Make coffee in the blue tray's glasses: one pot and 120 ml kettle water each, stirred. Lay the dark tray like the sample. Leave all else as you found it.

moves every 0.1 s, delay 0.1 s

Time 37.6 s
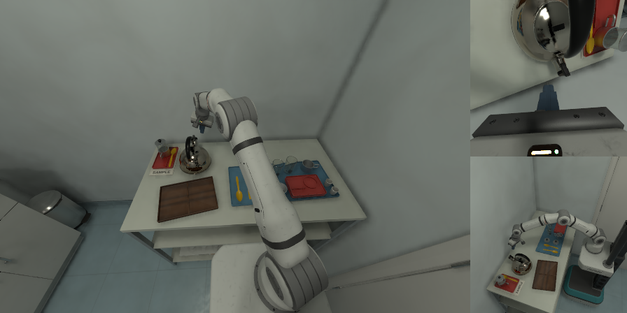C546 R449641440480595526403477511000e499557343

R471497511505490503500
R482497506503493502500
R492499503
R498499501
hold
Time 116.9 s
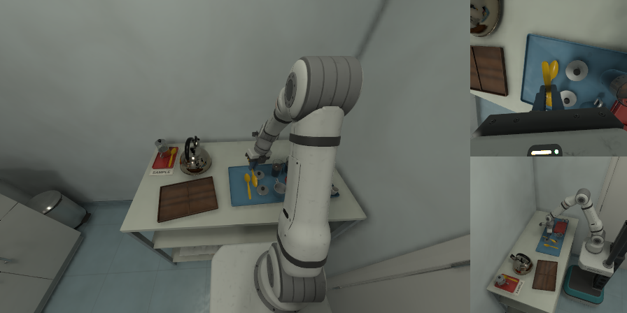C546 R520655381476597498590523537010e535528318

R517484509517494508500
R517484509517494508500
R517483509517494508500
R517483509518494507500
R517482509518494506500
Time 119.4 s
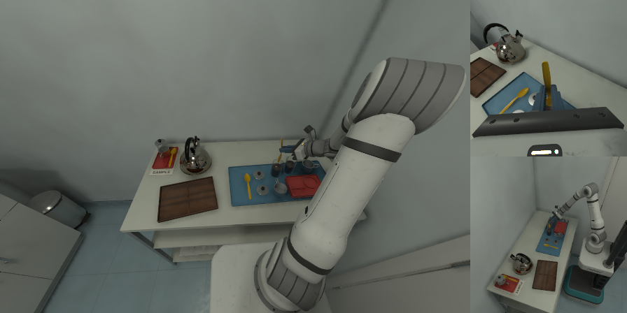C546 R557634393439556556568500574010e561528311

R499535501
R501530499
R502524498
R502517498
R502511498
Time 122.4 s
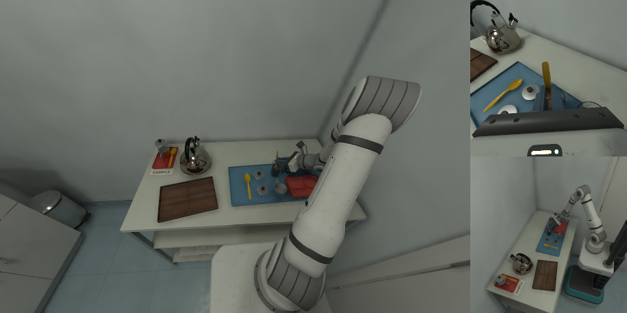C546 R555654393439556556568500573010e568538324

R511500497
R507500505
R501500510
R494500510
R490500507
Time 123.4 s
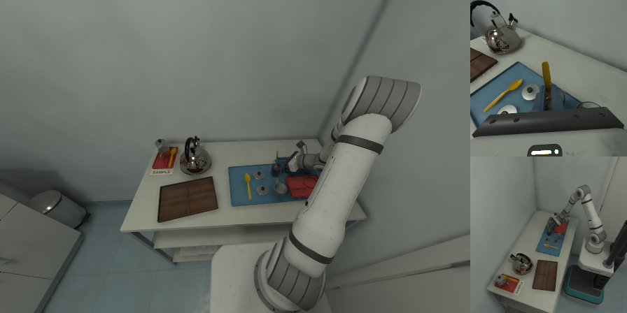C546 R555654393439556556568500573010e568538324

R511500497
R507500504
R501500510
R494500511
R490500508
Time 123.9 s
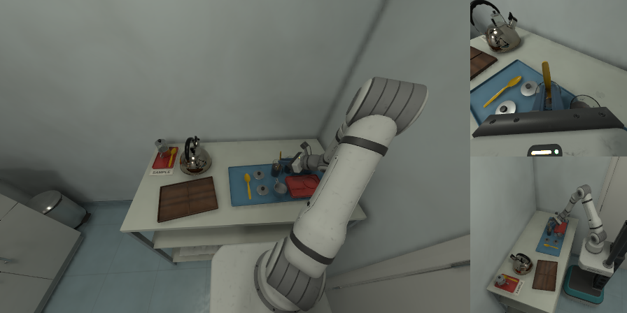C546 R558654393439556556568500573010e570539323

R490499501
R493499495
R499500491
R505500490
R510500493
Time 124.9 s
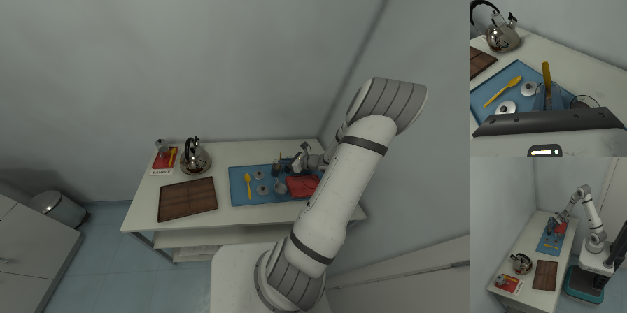C546 R558654393439556556568500573010e570539323

R490500502
R493500496
R499499491
R505499489
R510500492
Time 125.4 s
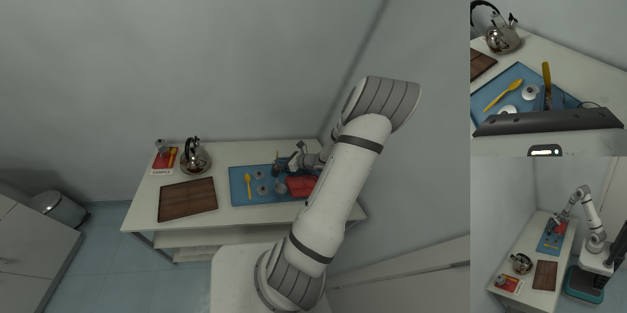C546 R555654393439556556568500573010e568538324

R511500497
R507500505
R501500510
R494500510
R490500508
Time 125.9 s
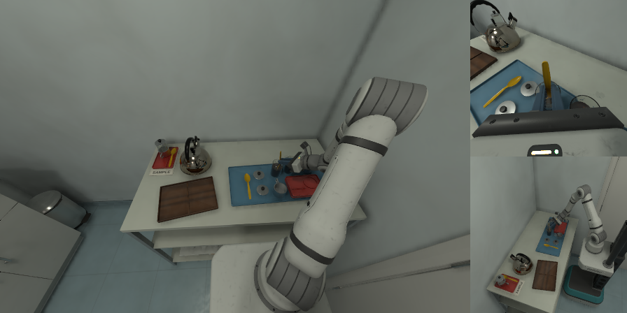C546 R559654393439556556568500573010e570539324

R490500502
R493500496
R499499490
R506499489
R510500492
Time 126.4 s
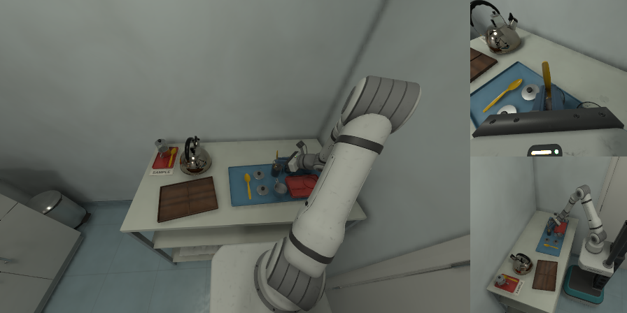C546 R555654394439556556568500573010e568538324

R511500498
R506500505
R501500509
R495500510
R490500508
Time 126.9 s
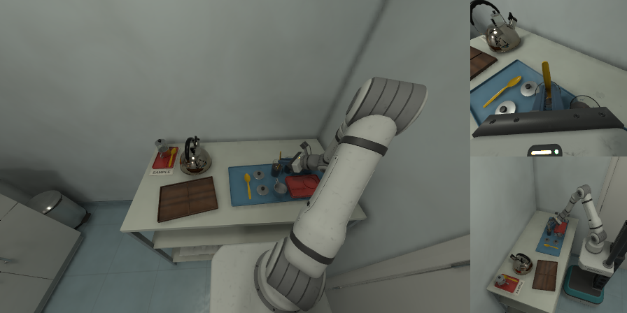C546 R559654393439556556568500573010e570539324

R489500502
R493499495
R500499490
R505499490
R507500496
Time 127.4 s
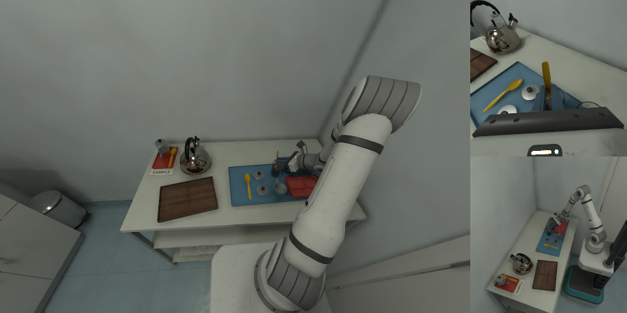C546 R555654393439556556568500573010e568538324

R506500501
R503500503
hold
hold
hold
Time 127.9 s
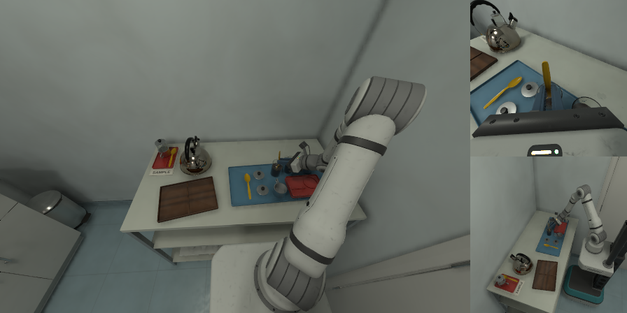C546 R557654393439556556568500573010e569538323

R500491500
R500480500
R500466499
R500458499
R503454500
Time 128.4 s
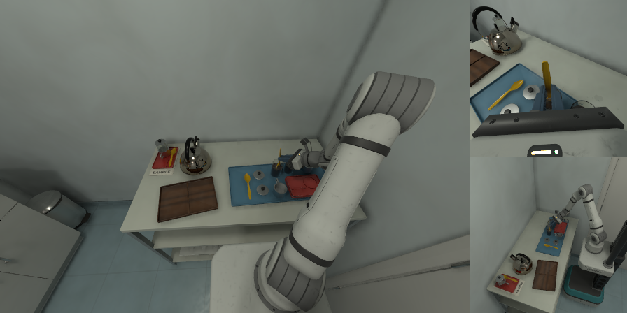C546 R557647393439556556568500573010e566534319

R508456501
R522467503
R536481505
R546494507
R545504507
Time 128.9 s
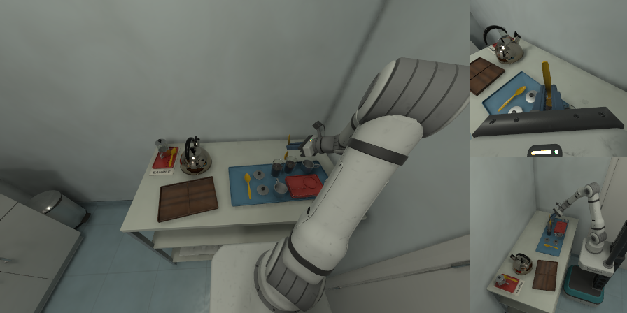C546 R566628394439556556568500573010e563527309

R532519505
R517533503
R506540502
R502540500
R500535499
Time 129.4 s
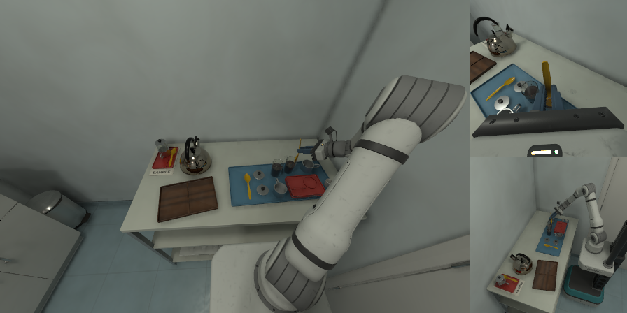C546 R580639396439556556568500574010e575536316

R501529499
R502521498
R503515497
hold
R500503499
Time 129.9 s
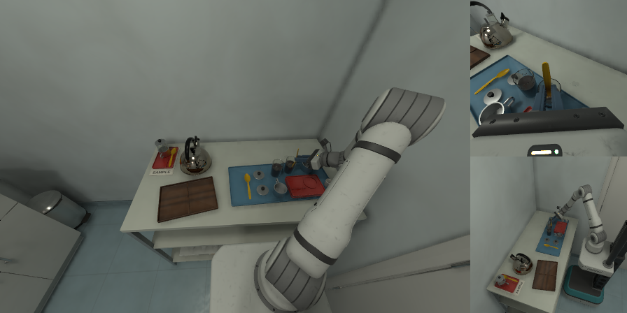C546 R580652395439555556568500573010e580543322

hold
hold
hold
hold
R502499503
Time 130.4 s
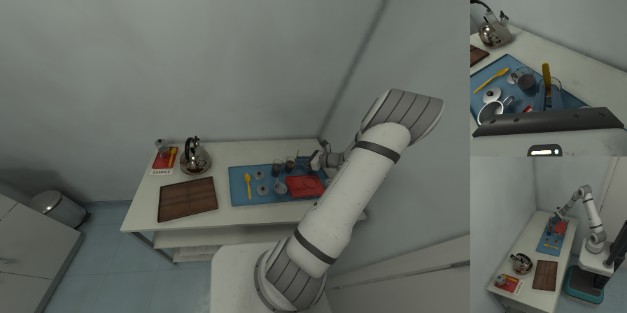C546 R581654395439556556568500573010e581544322

R503499506
R498500507
R492500507
R489500502
R492499496
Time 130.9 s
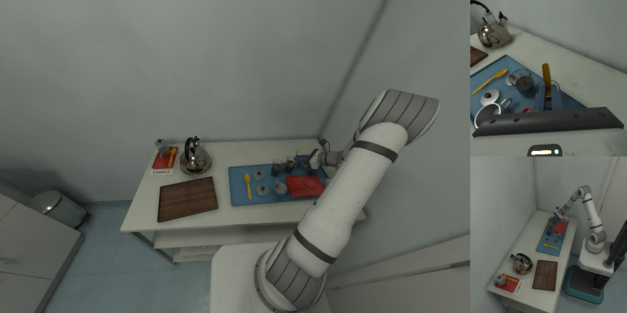C546 R580654397439556556568500573010e580544323

R500499491
R506500489
R510500492
R511500497
R507500504
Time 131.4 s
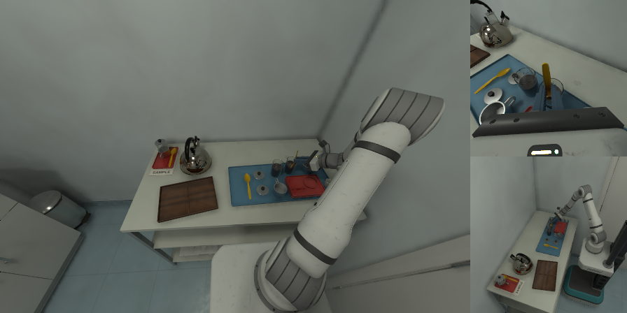C546 R579654394439556557568500573010e580543322

R501500509
R494500511
R490499508
R490500501
R493500496
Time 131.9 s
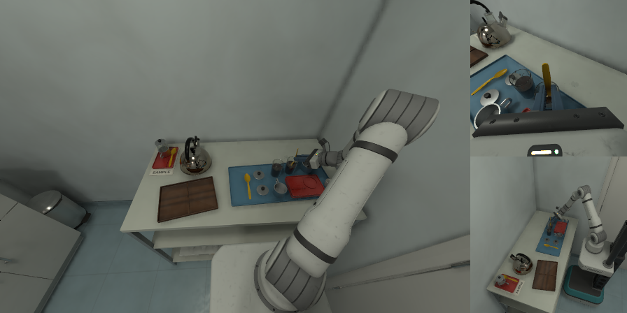C546 R580654397439556556568500573010e580544323

R499500491
R505499489
R510499492
R511500498
R507501505
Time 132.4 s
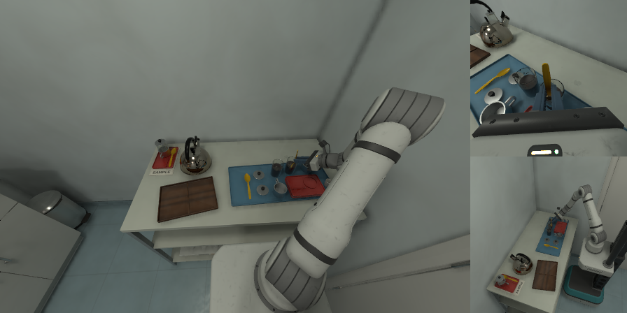C546 R580653394439556556568500573010e580543322

R501500509
R494499510
R490499508
R490500502
R493500496
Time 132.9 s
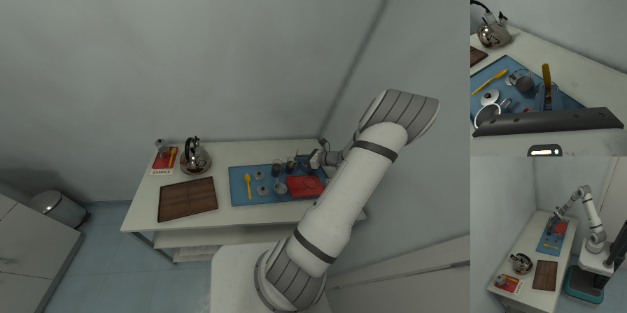C546 R580654397439556556568500573010e580544323

R499500491
R505500489
R510500492
R511500498
R507500504
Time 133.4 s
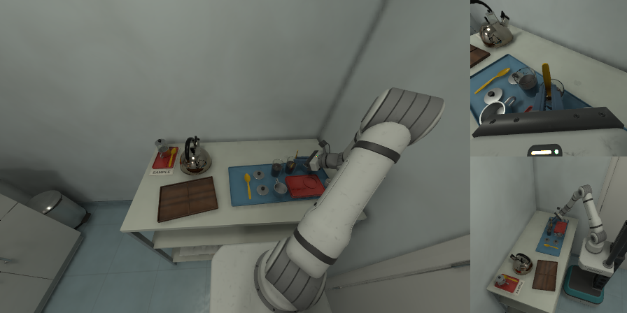C546 R579654394439556556568500573010e580543322

R501500509
R494499510
R490499508
R490500502
R493500496
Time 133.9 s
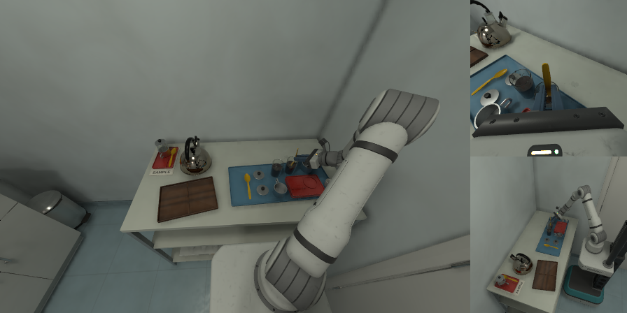C546 R580654397439556556568500573010e580544323

R499500491
R505499489
R510500492
R511500498
R507500504
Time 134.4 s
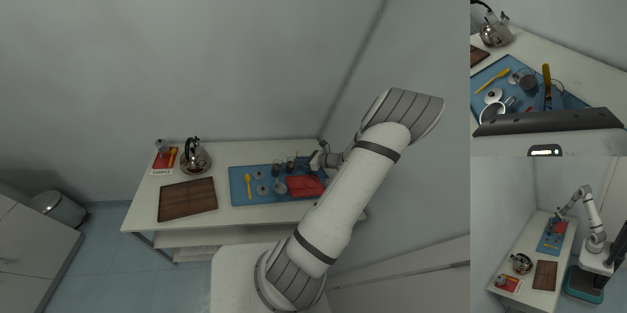C546 R580654394439556556568500573010e580543322

R501500509
R494500510
R490500508
R490499502
R493499496
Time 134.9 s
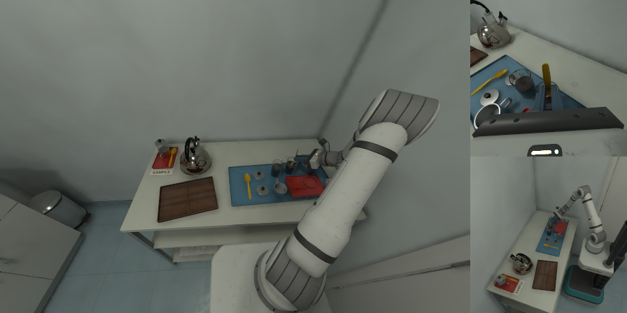C546 R580654397439556556568500573010e580544323

R500500491
R506500489
R510500492
R510500498
R506500505
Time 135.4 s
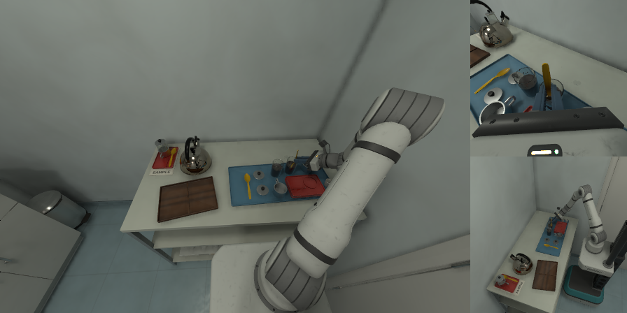C546 R580654394439556556568500573010e580543322

R501500509
R494500510
R490499508
R490499502
R493499495
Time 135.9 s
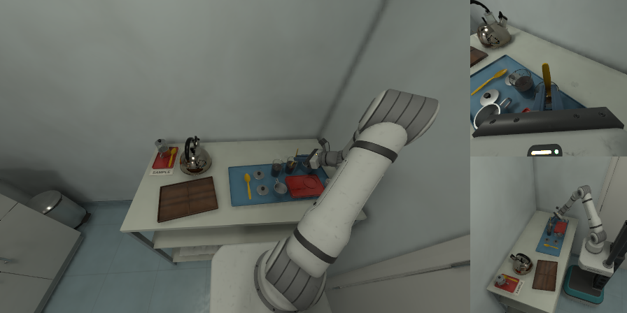C546 R580654398439556556568500573010e580544323

R500500491
R506500489
R510500492
R511500498
R507500505
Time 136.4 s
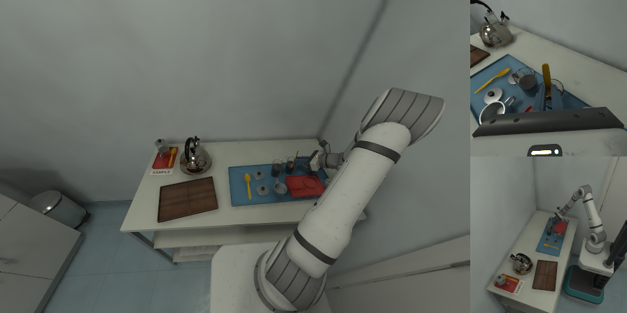C546 R580654394439556556568500573010e580543322

R500500509
R494500510
R490500508
R490500502
R492499496
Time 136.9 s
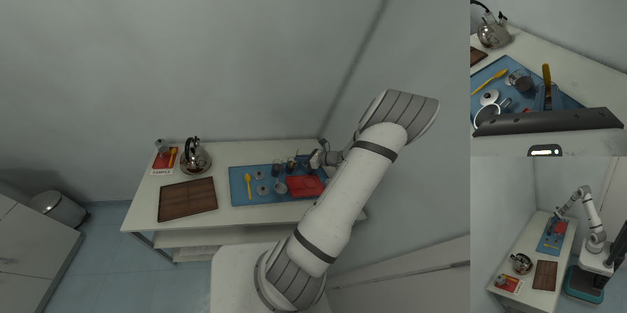C546 R580654398439556556568500573010e580544323

R499499491
R506500489
R508500495
R506500501
R503500503
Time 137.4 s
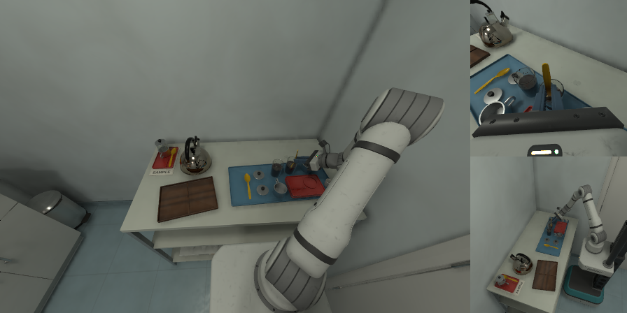C546 R580654395439556556568500573010e580543322

hold
hold
hold
hold
hold
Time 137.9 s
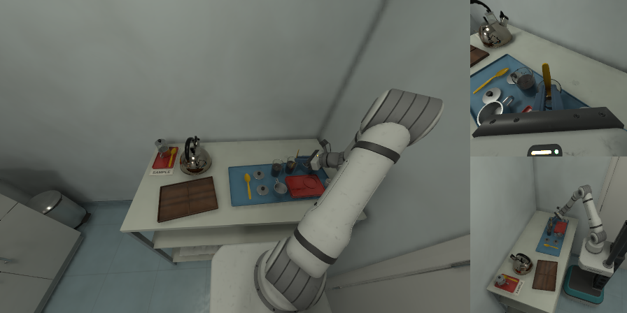C546 R581654395439556556568500573010e581544322

hold
hold
hold
hold
R493501506
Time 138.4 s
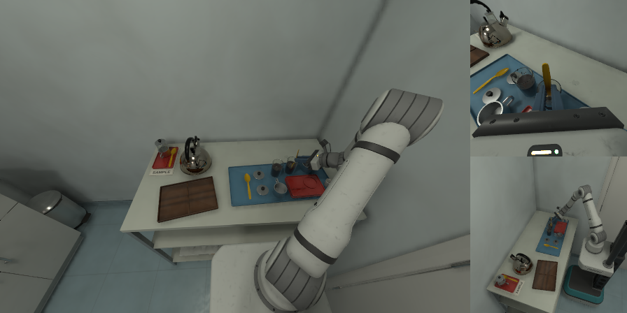C546 R581654395439556556568500573010e581544322

R487502509
R492502503
R502501494
R510500492
R511500498
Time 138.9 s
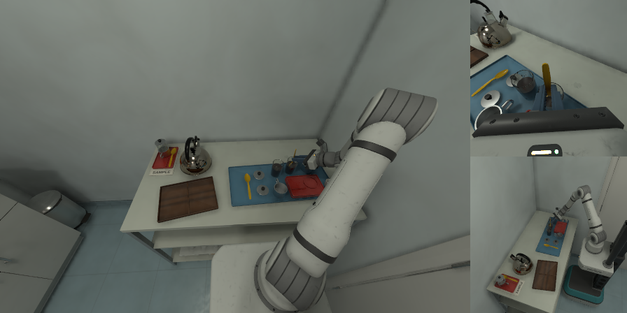C546 R578654397439556556568500573010e580544323

R507500505
R501500509
R494499510
R490500508
R490500502
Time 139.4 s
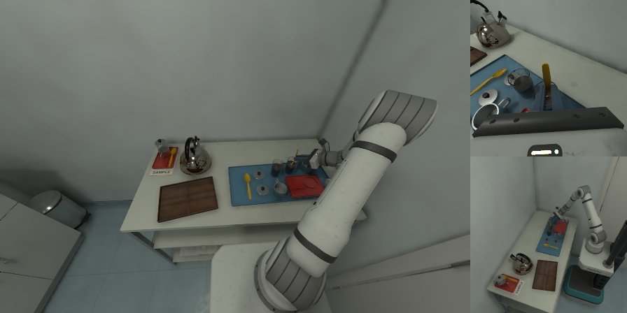C546 R580654398439556556568500573010e580545324

R493500495
R499499491
R506499489
R510500492
R511500498
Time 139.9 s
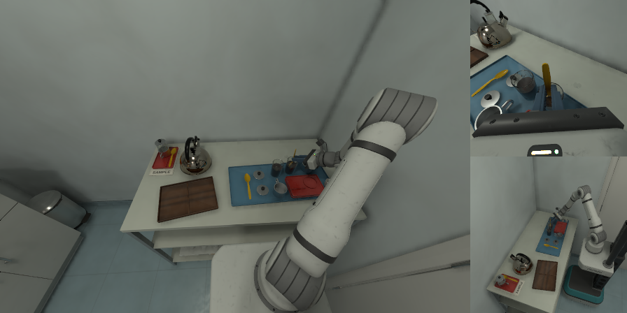C546 R578654396439556556568500573010e580544323

R507500505
R501500509
R494500510
R490500508
R490500502
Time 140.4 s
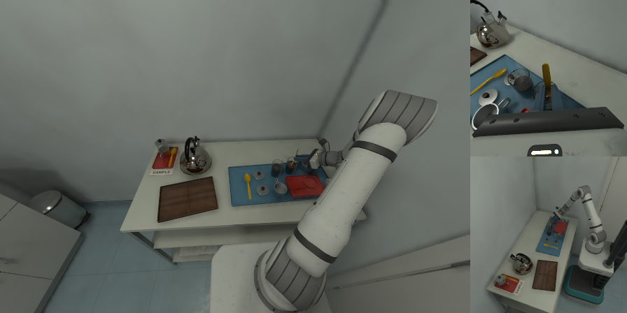C546 R580654398439556556568500573010e580545324

R493500496
R499499491
R505499489
R510500492
R511500497
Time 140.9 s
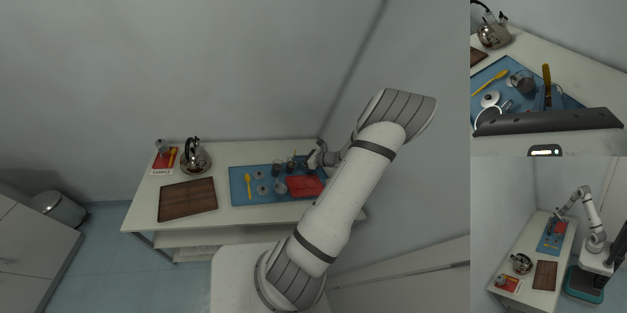C546 R578654397439556556568500573010e580544323

R507500505
R501500509
R494500510
R490500508
R490500502
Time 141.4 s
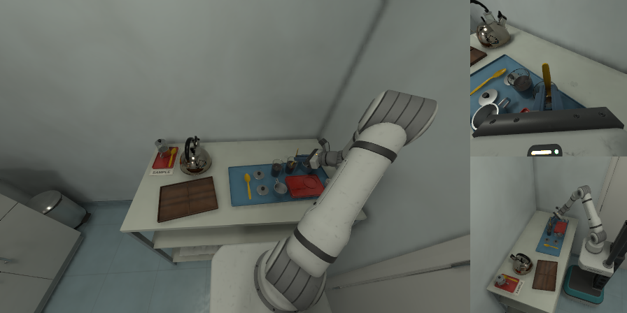C546 R581654398439556556568500573010e580545324

R493500496
R499499491
R506499489
R510500492
R511500497
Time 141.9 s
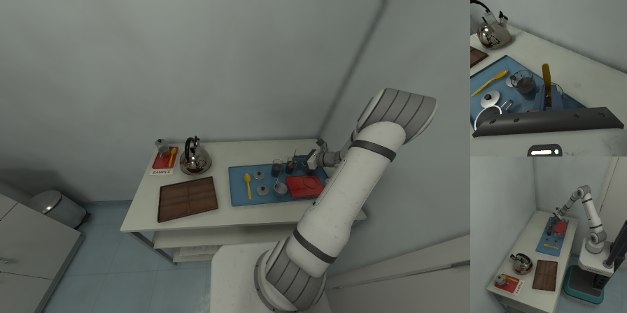C546 R579654396439556556568500573010e580544323

R506500505
R501500509
R494500510
R490500508
R490499502
